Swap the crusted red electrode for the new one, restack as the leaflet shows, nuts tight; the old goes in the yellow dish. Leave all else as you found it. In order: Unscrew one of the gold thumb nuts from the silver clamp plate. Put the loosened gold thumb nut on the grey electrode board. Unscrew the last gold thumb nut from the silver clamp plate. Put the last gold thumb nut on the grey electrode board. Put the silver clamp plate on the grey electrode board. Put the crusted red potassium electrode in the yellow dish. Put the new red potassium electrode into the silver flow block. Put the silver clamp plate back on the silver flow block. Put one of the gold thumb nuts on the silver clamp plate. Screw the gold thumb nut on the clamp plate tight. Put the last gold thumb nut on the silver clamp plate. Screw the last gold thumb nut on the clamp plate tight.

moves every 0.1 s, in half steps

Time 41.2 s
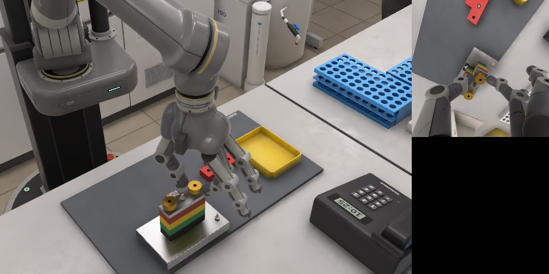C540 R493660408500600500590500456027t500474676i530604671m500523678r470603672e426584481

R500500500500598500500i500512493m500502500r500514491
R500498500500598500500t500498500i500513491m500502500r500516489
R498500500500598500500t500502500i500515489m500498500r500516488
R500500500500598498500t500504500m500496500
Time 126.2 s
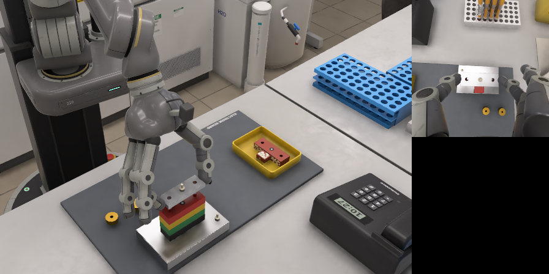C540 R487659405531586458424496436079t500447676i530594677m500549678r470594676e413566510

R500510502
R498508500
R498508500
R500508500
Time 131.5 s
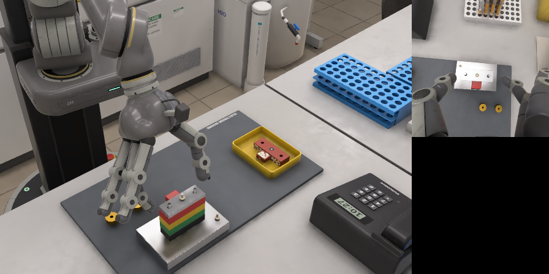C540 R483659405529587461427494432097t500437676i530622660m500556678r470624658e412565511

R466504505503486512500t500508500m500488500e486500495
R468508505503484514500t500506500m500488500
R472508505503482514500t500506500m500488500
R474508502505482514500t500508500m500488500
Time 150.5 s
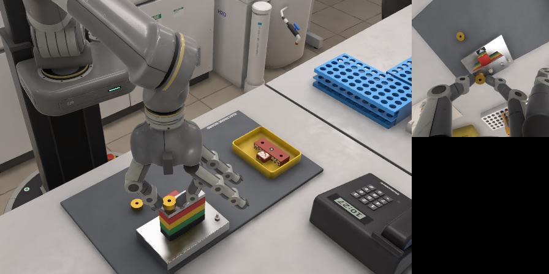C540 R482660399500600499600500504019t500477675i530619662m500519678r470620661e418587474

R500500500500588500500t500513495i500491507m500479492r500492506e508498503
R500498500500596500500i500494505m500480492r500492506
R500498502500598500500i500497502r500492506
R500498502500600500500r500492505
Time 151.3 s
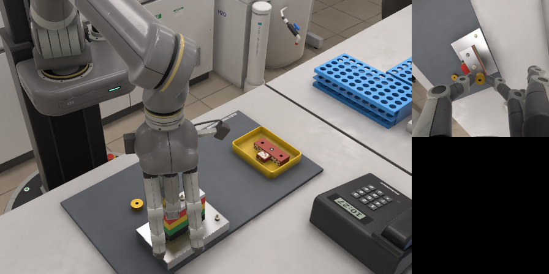C540 R482660399500600500511500401019t500477675i530607671m500519678r470602673e424585478

R500498502500586500500t500505499i500501499m500493498r500501500
R502498500500568500500t500499500i500502499m500501500r500504498
R502498500500522500500t500498500m500502500
R502500500500468500500t500497500m500503500
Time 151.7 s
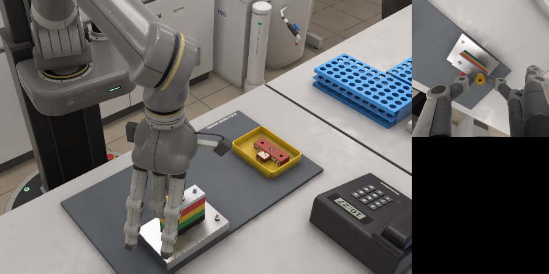C540 R482660399500600500479500402023t500475676i530606672m500521678r470605672e425585479

R500500500500428500500t500496500m500503500r500501499
R498500500500408500500i500503498m500504500r500502499
R498500500500402500500i500510493r500510493
R500502500500402500500i500508494m500503500r500513491
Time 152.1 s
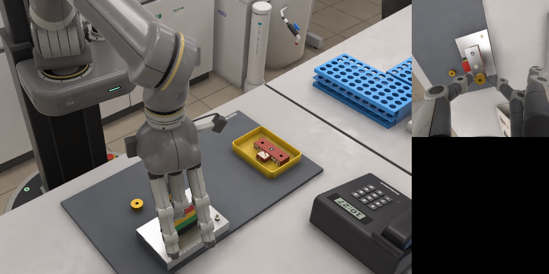C540 R482660399500600500546500411030t500472676i530611668m500525678r470611668e423586478

R500500500500402500500i500513489r500512491
R498500500500402500500r500510492e485506487
R500500500500402500500t500505500i500511490m500495500r500508493
R500500500500402502500m500495500
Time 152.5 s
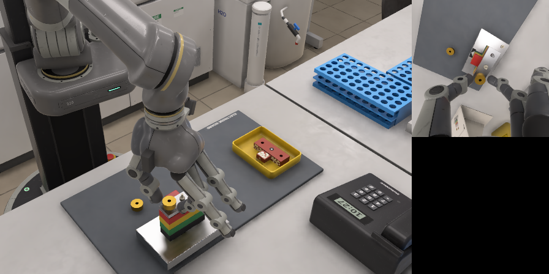C540 R482660399501600500591500458030t500472676i530617664m500526678r470622659e420587475

R500500500500404502500t500505500m500495500
R500500500500416500500t500501500m500499500
R500500498500438500500t500504499i500505496m500494498r500498502
R500500500500488500500t500508497i500501499m500487495r500493506
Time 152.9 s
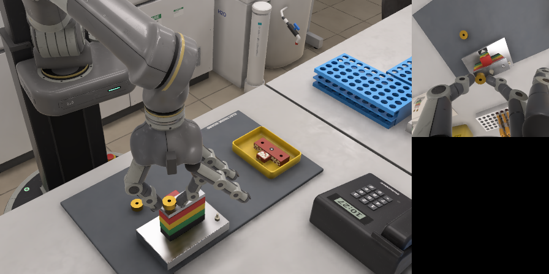C540 R482660399500600500598500521021t500476676i530620661m500521678r470624657e418588474

R500500500500540500500t500513495i500497503m500480492e500498500
R500500500500574500500i500493506m500482493r500493506
R500500500500592500500t500513495i500493505m500482493r500492506
R500498500500598500500i500493505r500492506
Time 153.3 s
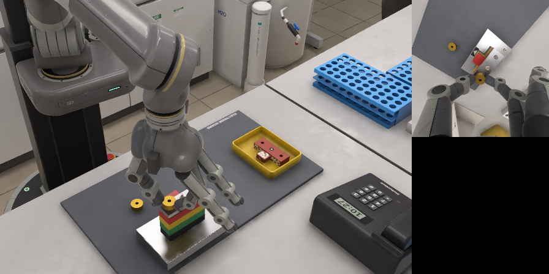C540 R482661399500600500593500463018t500478675i530611668m500519677r470615665e420587475

R500498500500598500500r500492506
R500498500500598500500r500492505
R500498502500598500500i500501499e507496507
R500498500500600500500
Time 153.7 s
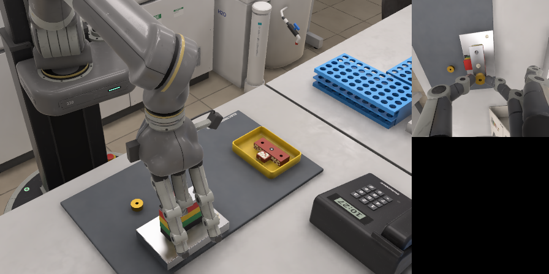C540 R482661399500600500542500409018t500478675i530605672m500519677r470605672e422586477

R500498500500600500500r500496502
R502498500498592500500r500495503
R502498500498578500500
R500498500500558500500r500496502
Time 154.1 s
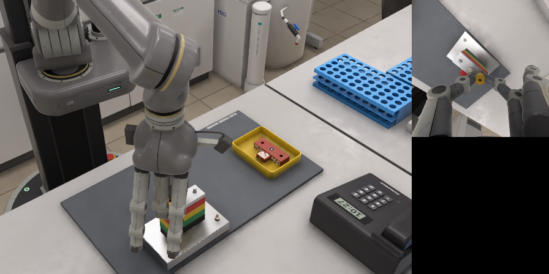C540 R482661399500600500479500402018t500478675i530603673m500519677r470601674e425585479

R502498500500528500500
hold
R500498500500500500500r500498501
hold
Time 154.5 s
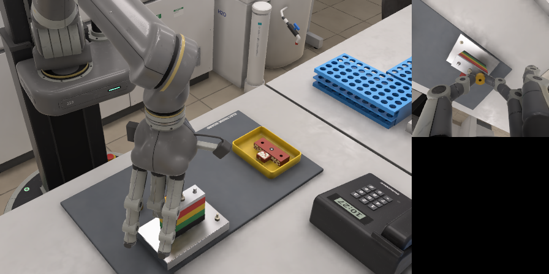C540 R482661399500600500471500404018t500478675i530603673m500519677r470598675e426585479

R502498500500492500500t500508497i500503498m500488496
R502498500500468500500t500502499i500501499m500497499r500501500
R500498500500444498500t500499500i500501500m500501500
R500498500500420498500t500498500m500502500
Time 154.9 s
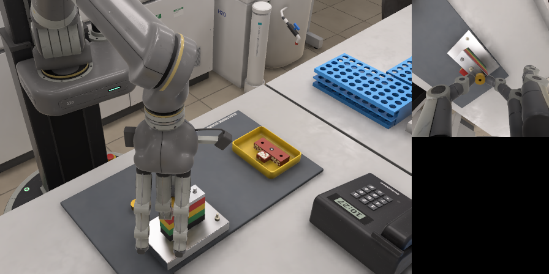C540 R482660399500600500501500400022t500476675i530602674m500521678r470599675e425585479

R500500500500406500500t500497500m500503500e483506488
R500500500500402502500t500497500
R500500500500402500500t500497500i500502499m500503500r500503498
R500500500500402500500i500510494r500510493
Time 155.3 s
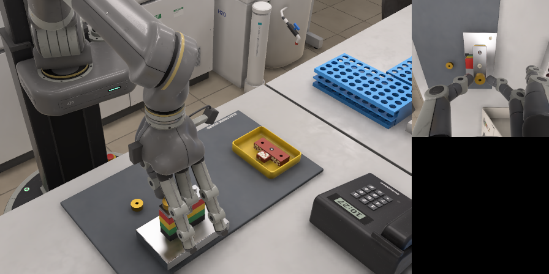C540 R482660399500600500569499428028t500473675i530605672m500524678r470600674e421586477

R498502500500402502500t500500501i500516489m500500501r500518488
R500502500500402502500t500504500i500518486m500496500r500523483
R502500500500400500500r500517487
R498498500500410500500t500505500m500496500e485508487
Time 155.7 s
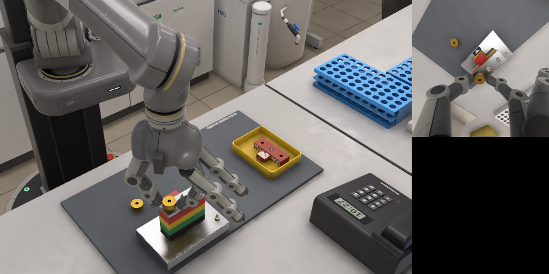C540 R482660399500600500600500495023t500475676i530623659m500521678r470623658e419587475

R498500500500426500500t500502499m500497499r500503498
R500500500500462500500t500505498i500499501m500491497r500497503
R502500500500514500500t500509496i500494505m500483493r500493506
R500500500500558500500t500512496i500490508m500480492r500493506
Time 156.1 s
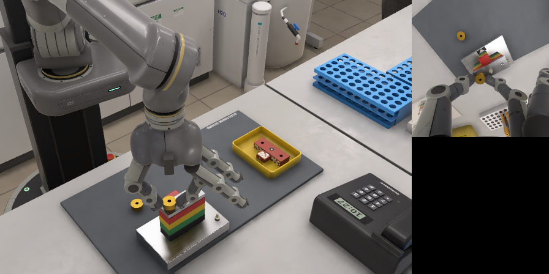C540 R482660398500600500600500506020t500477675i530621661m500519677r470620661e418588474

R500500502500584500500r500492506
R500498502500596500500t500512496i500492506m500481493r500492506
R500498502502598500500i500492505r500492506
R500498502500598500500i500492505r500492505
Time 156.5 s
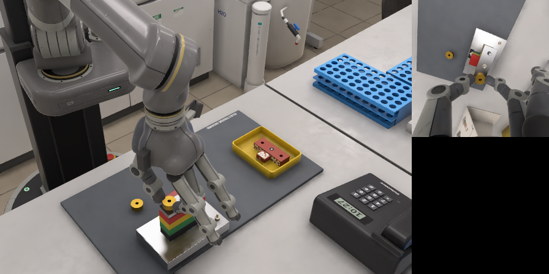C540 R482661398500600500579500439019t500477675i530610668m500519677r470611668e421587476

R500498502500598500500i500492505r500492505
R500498502500598500500i500492505r500492505e507496505
R502498500500598500500i500492505r500492504
R502500500500598500500
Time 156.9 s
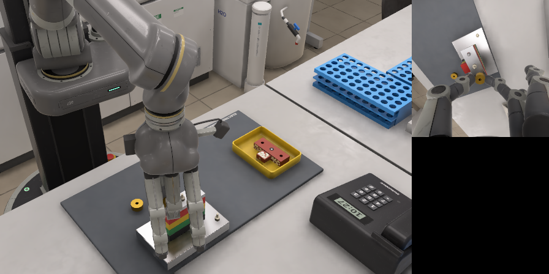C540 R482660399499600500515500401019t500477675i530601674m500519677r470601674e423586477

R502498502500590498500t500509497m500486495r500496502
R502498500500576498500t500507498i500499500m500489496r500496502
R502500500500532500500t500503499m500495498r500499501
R502500500498476500500t500500499i500501499m500499500r500501499
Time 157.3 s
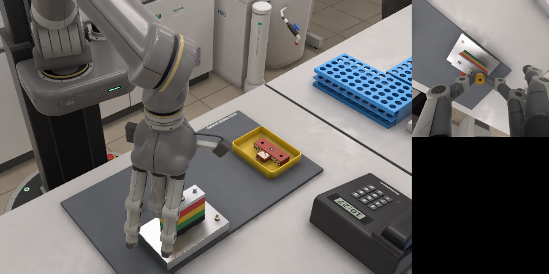C540 R482661399500600500477500403020t500476675i530599675m500520678r470598675e425585479

R502500500500434500500t500499500m500501500
R502500500500410500500t500498500i500501500m500502500
R500500500500402500500t500497500m500503499
R498498500500402500500t500497500e483506488
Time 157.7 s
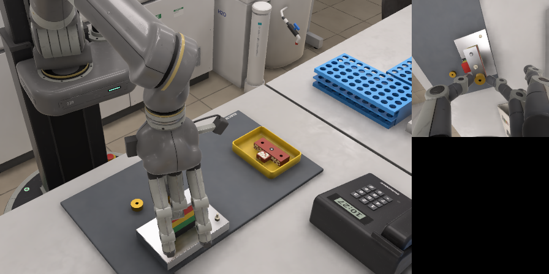C540 R482660399500600500543500410026t500474675i530600674m500522677r470599674e423585478

R498500500500402500500t500498500i500505497m500503500r500506497
R498502498500402500500i500514491m500503501r500515491
R500500500500402500500t500503500i500524483m500498501r500524483
R500500500500402502500t500504500m500496500
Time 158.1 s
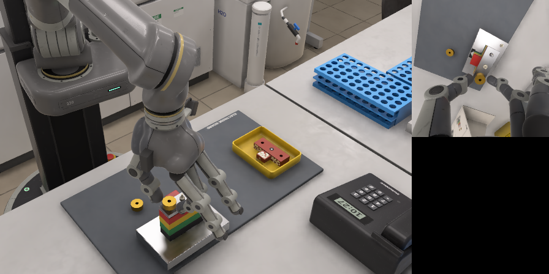C540 R482660399500600500593500463027t500473675i530618663m500524678r470617663e420587476

R500500500500402502500m500495500r500512491
R500500500500414500500t500504500m500496500
R500500500500430500500t500501500m500497499e487506491
R500500500500478500500t500506498i500497502m500489496r500496504
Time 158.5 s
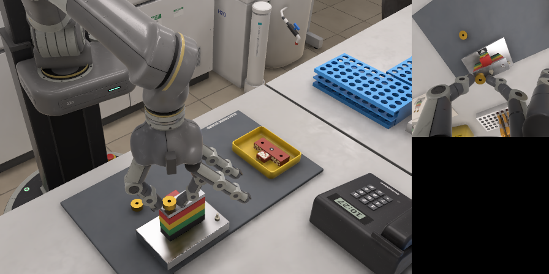C540 R482660399500600500598500520022t500476676i530624657m500521678r470625657e418588474

R500500500500534500500t500511496i500493506m500482492r500492507
R500498500500572500500t500512496i500493506m500480492r500491508
R500498500500592500500t500512496i500492506r500492507
R500498500500598500500i500492506r500491507
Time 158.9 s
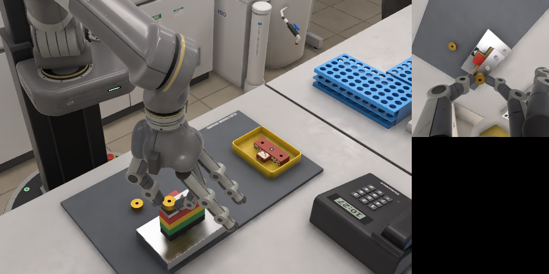C540 R482661399500600500594500465019t500477675i530615665m500519677r470615665e420587475

R500498500500598500500i500492506r500493505
R500498500500598500500i500492505r500494504
R500498500500598500500i500492505e507496507
R500498500500598500500i500495503r500497502
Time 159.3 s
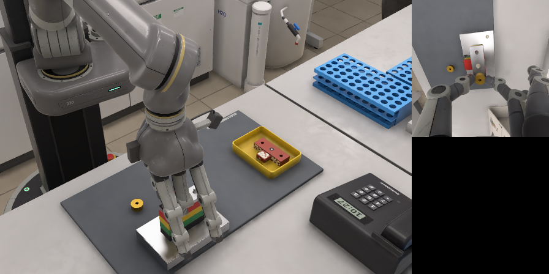C540 R482661398500600500544500410019t500477675i530606671m500519677r470608670e422586477

R500498502500598500500i500494503r500496502
R500498502498596500500t500511496m500484494
R500498500498584500500t500508497i500496502m500487495r500497502
R500498500500562500500t500506498i500498501m500491497r500498501
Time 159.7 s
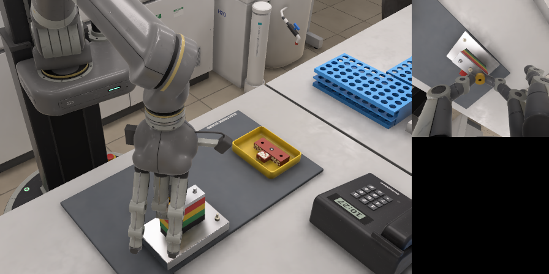C540 R482661399500600500478500402019t500477675i530600674m500519677r470604672e425585479

R502498500500510500500t500502499i500501500m500497499r500499500
R500498500500458500500t500499500i500502499m500501500r500501499
R500498500500422500500t500498500m500502500e483504490
R500500500500406500500t500497500m500503500
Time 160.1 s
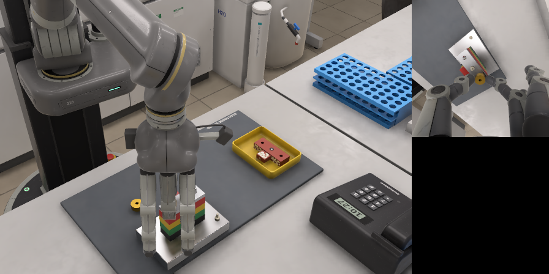C540 R482660399500600500514500401023t500475675i530602673m500521678r470604672e424585478

R498500500500402500500t500497500m500503500
R500502500500402500500t500497500
R500502500500402500500i500505497m500502500r500505497
R500500500502402500500i500514491m500502500r500512492
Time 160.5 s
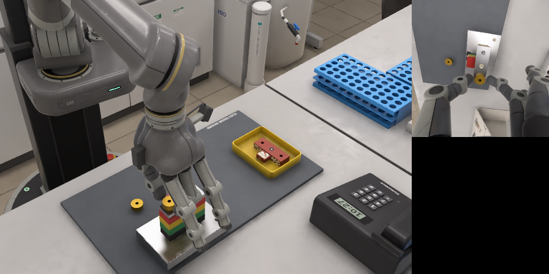C540 R482661399500600500578500437029t500472675i530605672m500524678r470607670e421586476

R500498500500402500500t500504500i500522484m500496500r500519486
R500500500500402500500m500496500
R498500500500406502500e487508487
R500500500500420502500t500504500m500497500
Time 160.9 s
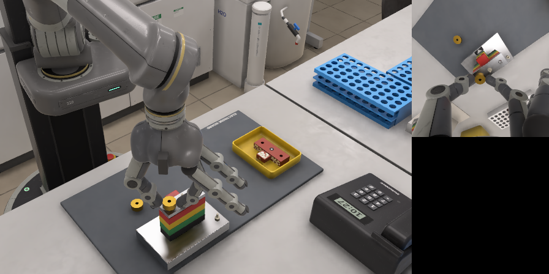C540 R482660399500600500600500505022t500476675i530624657m500521678r470624658e418587474

R500500500500448500500t500503499i500499500m500495498
R500500500500498500500t500507498i500494505m500487496r500496503
R500500500500546500500t500512496i500493506m500480492r500492507
R500500500500578500500i500492506r500492506
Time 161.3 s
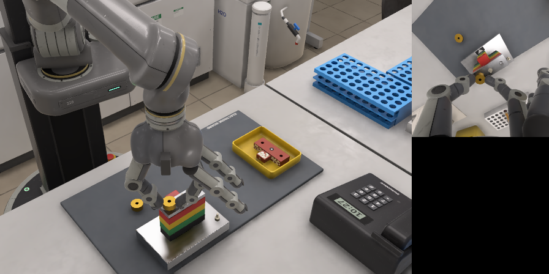C540 R482660399500600500600500496018t500477675i530619662m500519677r470619662e418587474

R500500500500594500500t500512496i500492506m500481493r500492506
R500498500500598500500i500492506r500492506
R500498502500598500500i500492505r500492505
R500500502500598500500i500492505r500492505e507496507
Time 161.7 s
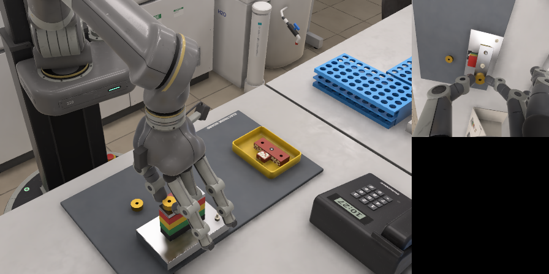C540 R482660399500600500570500429018t500478675i530609669m500519677r470609669e421586476

R500500500500600500500i500492505r500492505
R500500500500600500500i500492505r500492505
R500498502500598500500i500492504r500493504
R500498500500590500500
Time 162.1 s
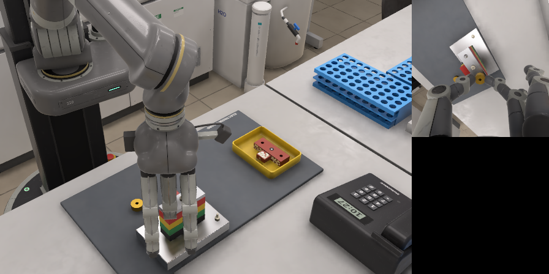C540 R482660399500600500503500400018t500478675i530599674m500519677r470600674e424585478

R502500500498574500500i500495502
R502500500498552500500
R502498500500524498500i500497501r500498501
hold
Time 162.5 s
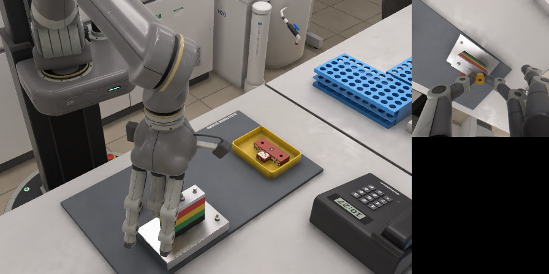C540 R482660399500600500471500404018t500477675i530595676m500518677r470598675e425585479

hold
R502500500500472500500t500507498m500490497
R500500500500444500500t500501500i500501500m500499500r500501500
R500498500500424500500t500499500m500501500e485506489
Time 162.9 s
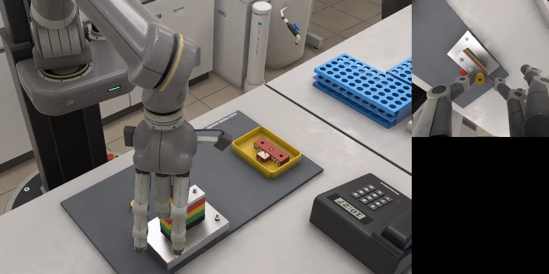C540 R482660399500600500498500400020t500477676i530595676m500520678r470599675e425585479

R502500500500408500500t500497500m500502500
R500500500500402500500t500496499m500503499
R500500500500400500500t500496499m500503499
R498500500500402500500
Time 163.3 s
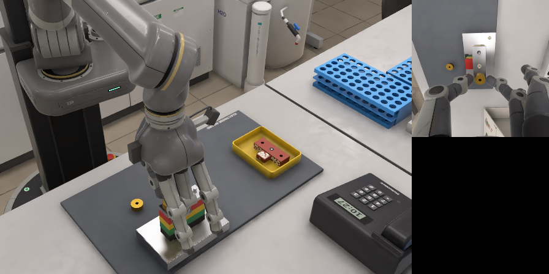C540 R482660399500600500567500425027t500473675i530595676m500523677r470599675e422586477

R500502500500402500500t500499500i500514492m500503500r500511493
R500500500500402502500t500503501i500529481m500497501r500526481
R500500500500402502500i500527482m500497501e487508489
R498500500500406500500t500504501m500496501
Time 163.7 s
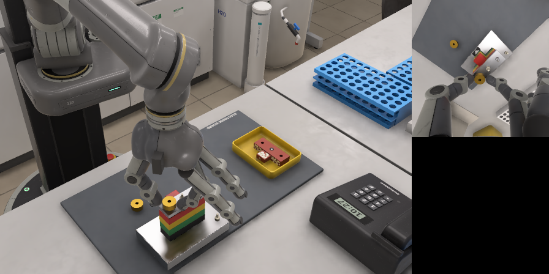C540 R482660399500600500600500491025t500474676i530622659m500522678r470622659e419587475

R498500500500422500500t500505500m500497500
R500500500500452500500t500502499i500501499m500496499r500501499
R502500500500504500500t500506498i500496504m500489496r500496504
R500500500500550500500t500510496i500493506m500482493r500493506
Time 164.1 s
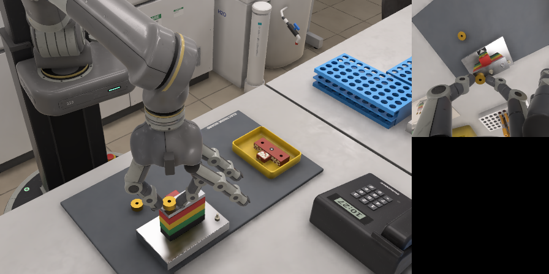C540 R482660399500600500599500515021t500477676i530624658m500520678r470624658e418588474

R500500500500580500500t500512496i500493506m500480492r500493506
R500498500500594500500t500513495i500492506m500480492r500492506
R498498500500600500500i500492506r500492506e509496507
R500498500500600500500t500512496i500492506m500481493r500492506
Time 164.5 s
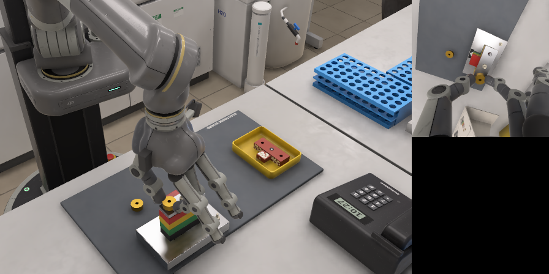C540 R482661399500600500581500441018t500478675i530613666m500519678r470613666e420587476

R500498500500598500500i500492505m500482493r500492505
R500498502500598500500i500492505r500492505
R500498502500598500500t500511496i500494504m500483493r500492505
R500498500500598500500i500493504r500492505
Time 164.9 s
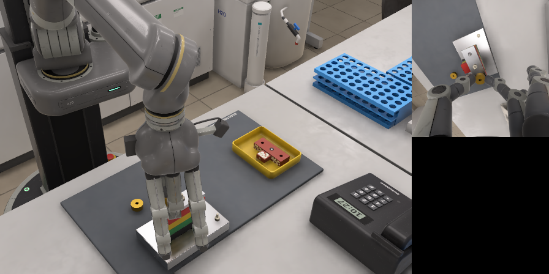C540 R482661399500600500528500404018t500478675i530605672m500519678r470605672e423586478

R500498500500592500500t500506498i500498501m500491497r500497501e507496505
R500498500498578500500t500501500i500502498m500499500r500504498
R500498500500542500500t500499500i500505497m500501500r500506496
R502498502500488500500t500498500m500503500
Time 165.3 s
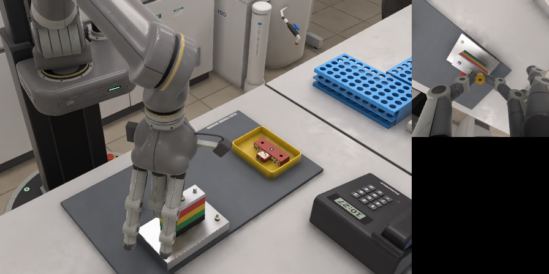C540 R482660399500600500475500403021t500476676i530605671m500521678r470605671e425585479

R500500500500442500500t500496500m500503500
R498500500500414500500t500495500i500505497m500505500r500505497
R500500500500404500500i500511492m500505500r500511492
R500502500500402500500t500498500i500513490m500503500r500513491
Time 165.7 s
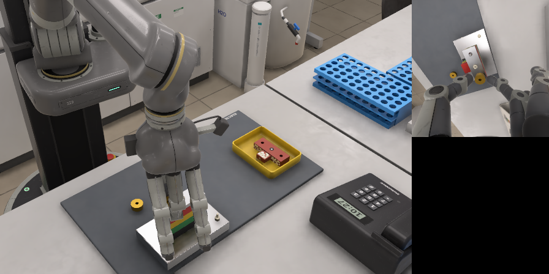C540 R482660399500600500539500408031t500472676i530613666m500526678r470613666e423585478

R500500500500402500500i500512491r500512491
R500500500500402500500i500508493r500509493e485508487
R500500500500402500500t500503500i500505496m500497500r500506495
R498500500500402500500t500505500m500495500
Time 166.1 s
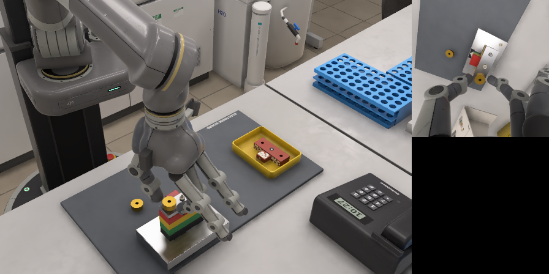C540 R482660399500600500592500460029t500473676i530622660m500525678r470624658e420587475

R500500500500402502500t500505500i500503497m500495500
R500500500500410502500t500505500m500495500
R500500500500426500500t500502500i500501499m500496499r500499500
R500500500500468500500t500507498i500499500m500489496r500495504
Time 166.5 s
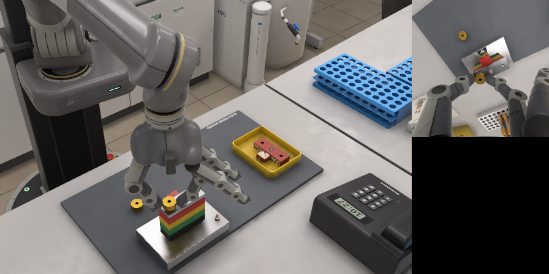C540 R482660399500600500598500520022t500476676i530621660m500521678r470624658e418587474

R500500500500524500500t500511496i500496503m500482493r500493506
R500500500500566500500t500512495i500493505m500480492r500492506e502498502
R500498500500588500500t500514495i500494505m500480492r500492506
R500500500500596500500i500496503r500492506
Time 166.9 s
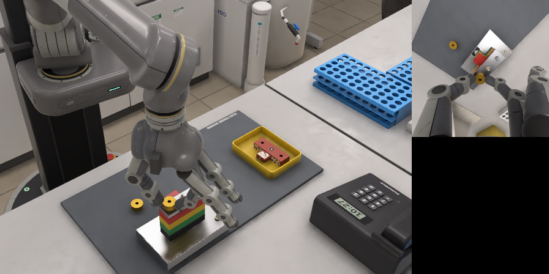C540 R482661399500600500595500468019t500477675i530611669m500520678r470614665e419587475

R500498500500598500500m500480492r500492505
R500498500500600500500i500498501r500492505
R500498500500600500500r500492505
R500498500500598500500i500498501r500492505
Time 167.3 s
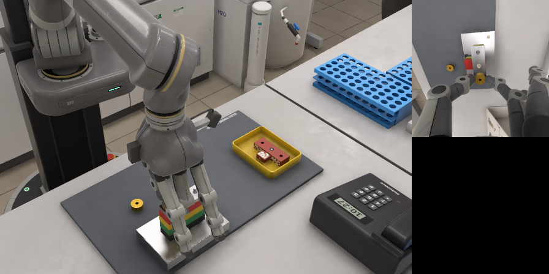C540 R482661399500600500547500412019t500477676i530608670m500520678r470605671e422586477

R500498500500598500500i500496502r500492504e507496507
R500498500498598500500t500511496m500483494r500494503
R500498500498588500500t500505499i500499500m500493498r500501500
R502498500500570500500t500499500i500503498m500501500r500505497
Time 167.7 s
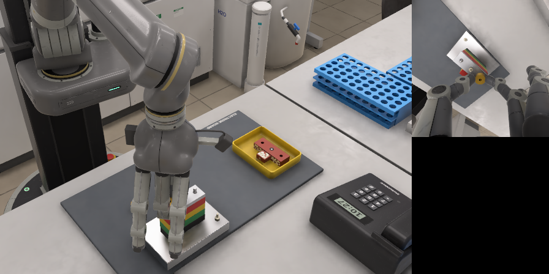C540 R482660399500600500480500402020t500477676i530605671m500520678r470601674e424585479

R500500500500522500500t500498500m500502500
R498500500500466500500t500497500m500503500r500503498
R498500500500428500500t500496500m500504500
R500500500500410500500t500496500
